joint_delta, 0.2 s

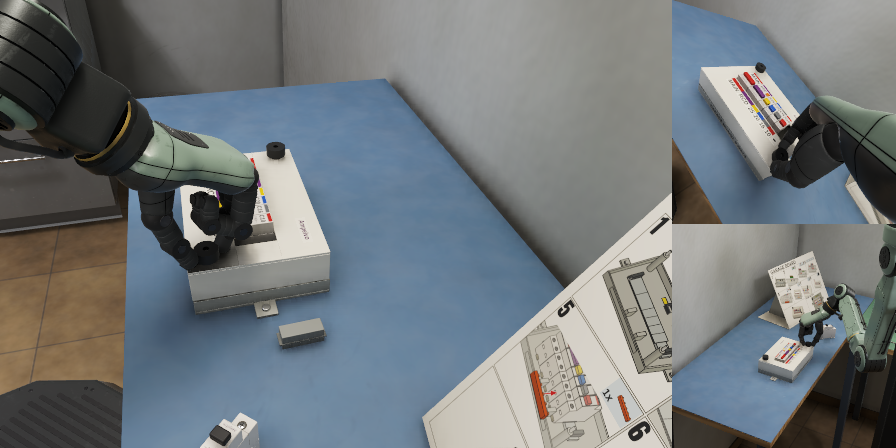R joints 100 4 110 37 -102 -65, 134 -421 81, 0 -1 -100, 92 -39 0, 9, tips 20 36 148, 21 75 150, 8 54 76, -13 52 67. Torso joints 741. Base. Camera -196 -732 451, 71 35 -61, 46 -89 3

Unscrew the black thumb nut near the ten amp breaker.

R500499502500500501491t500510497i501490497m500500500r500499500 B500500500
